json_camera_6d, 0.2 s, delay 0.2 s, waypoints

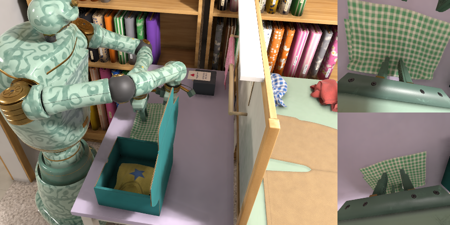R -1 -8 1304, -12 74 67, -16 65 -74, 35. L -110 19 1364, 12 76 64, -16 65 -74, 24. Base. Camera 944, 0 -75 -66
{"right": {"position": [-0.001, -0.008, 1.304], "rotation": [0.980, 0.196, -0.041, -0.161, 0.648, -0.745], "gripper": 0.035}, "left": {"position": [-0.110, 0.019, 1.364], "rotation": [0.979, 0.015, -0.201, -0.162, 0.653, -0.740], "gripper": 0.024}, "base": [0.000, 0.000, 0.000]}

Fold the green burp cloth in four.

{"right": {"position": [-0.001, -0.008, 1.304], "rotation": [0.981, 0.189, -0.041, -0.156, 0.648, -0.745], "gripper": 0.035}, "left": {"position": [-0.109, 0.025, 1.368], "rotation": [0.979, 0.016, -0.202, -0.164, 0.653, -0.739], "gripper": 0.024}, "base": [-0.001, -0.001, 0.000]}
